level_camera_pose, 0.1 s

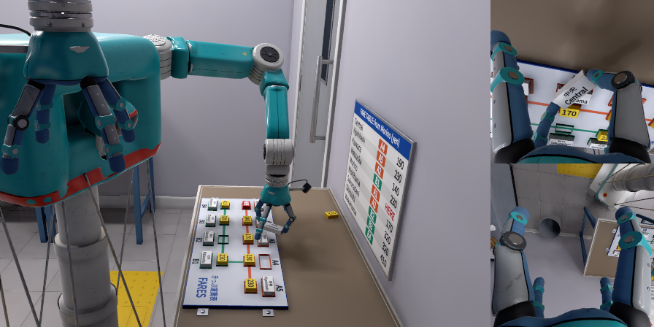R -186 154 449, 0 100 -1, 60 1 80, 126, tips 0 -73 123, 72 0 123, 0 72 123, -72 0 123. L 97 560 1020, 1 100 0, 85 0 -53, 55, tips 0 33 123, 89 0 114, 0 -35 123, -90 0 113. Base. Camera 1435, 1 35 94, 100 -3 0
R454538362500600499560501580126t500500500i500500500m500500500r500500500 L524640505501600500585500447055t500500500i500500500m500500500r500500500 B500500500

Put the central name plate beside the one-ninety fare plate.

R453538362 L522640494501600499559499420040t500498499i503500496m500504499
